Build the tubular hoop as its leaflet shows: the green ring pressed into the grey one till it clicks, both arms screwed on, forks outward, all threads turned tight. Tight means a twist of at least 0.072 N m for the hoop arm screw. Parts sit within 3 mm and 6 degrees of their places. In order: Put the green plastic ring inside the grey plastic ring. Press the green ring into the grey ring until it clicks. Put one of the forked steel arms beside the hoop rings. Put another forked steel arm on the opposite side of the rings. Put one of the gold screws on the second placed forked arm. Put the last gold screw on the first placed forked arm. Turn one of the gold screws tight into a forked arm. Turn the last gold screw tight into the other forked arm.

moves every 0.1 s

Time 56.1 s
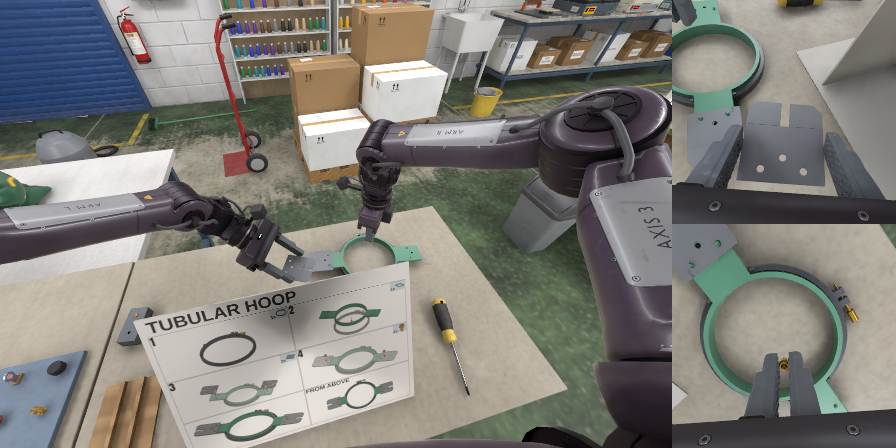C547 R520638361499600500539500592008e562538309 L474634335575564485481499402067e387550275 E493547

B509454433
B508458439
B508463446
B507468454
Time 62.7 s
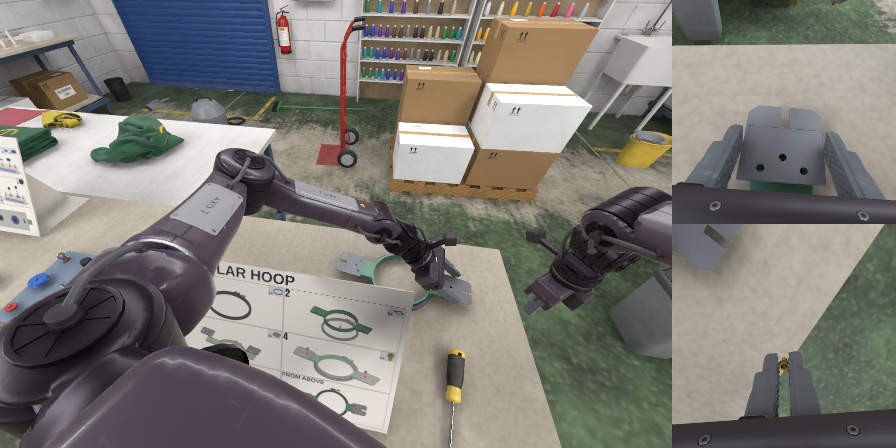C546 R603638313500600500590500544008e604539243 L574649333574563477469501405067e456569335 E534546

L476488506498500496500
L472493507498500496500
L473496507498501496500
L480499506498501496500
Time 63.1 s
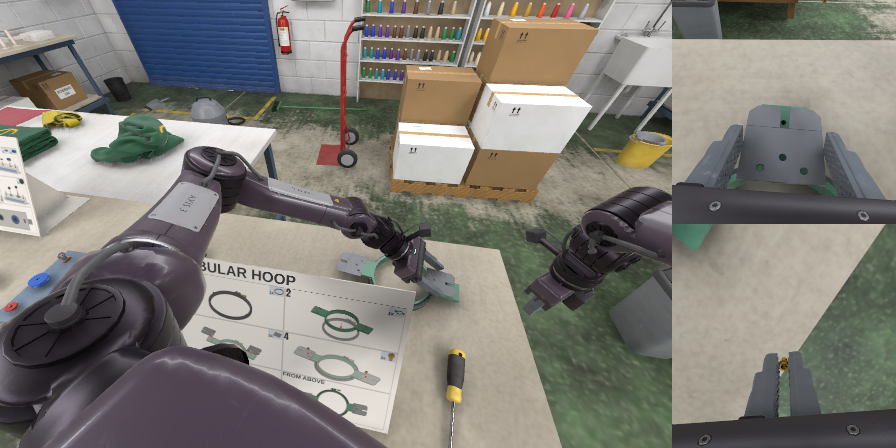C546 R604638313500600500590500544008e604539243 L562647336578557475469500405067e445568335 E534546

L488501503498500496500
L494501501
L498500499500500499500
hold
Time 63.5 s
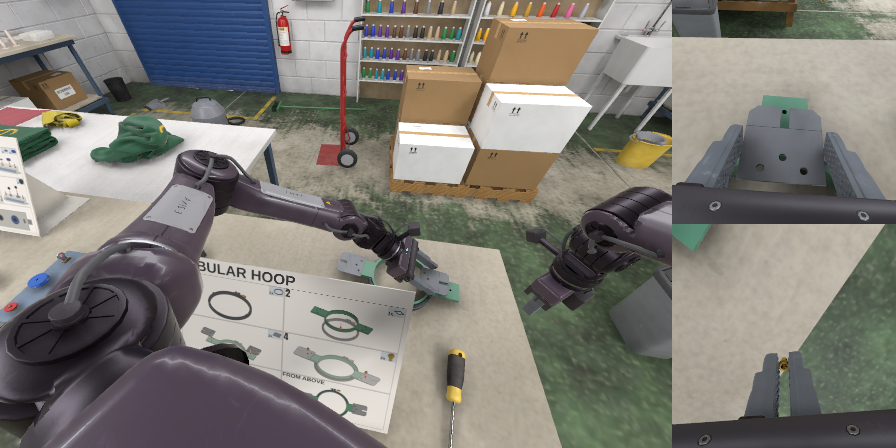C546 R604638313500600500590500544008e604539243 L560648337580555474469500405067e441569334 E534546

hold
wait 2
L506499497
L512499495
L518500493500500499500
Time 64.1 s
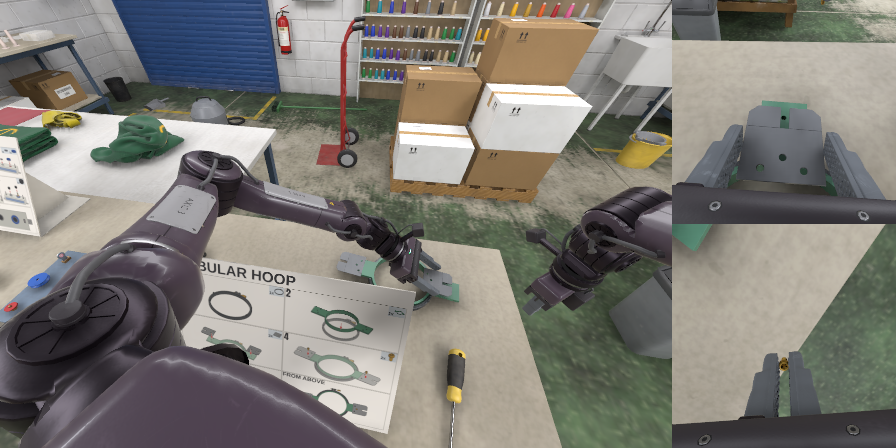C546 R604638313500600500590500544008e604539243 L563648336580554474469500405067e444570334 E534546

L521501492500499499500e521504501
L521502491
L519501493
L515502494
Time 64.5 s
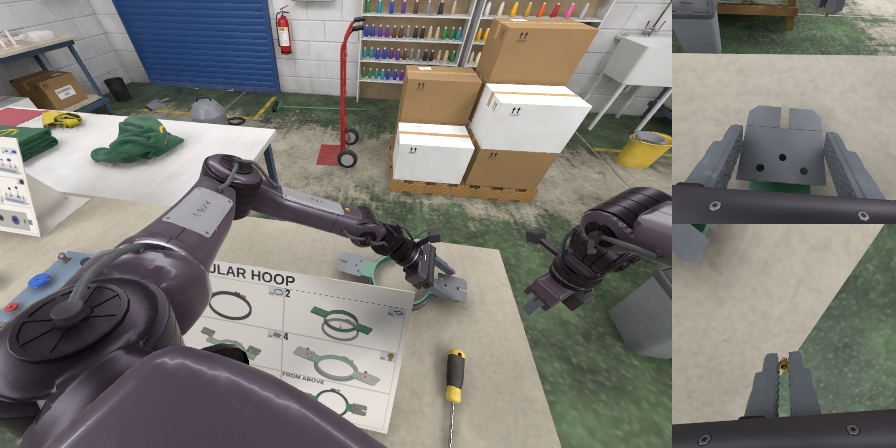C546 R603638313500600500590500544008e604539243 L572649333580554474469500405067e451571334 E534546

L510503496500499499500
L504504497
L500505498
L500505499
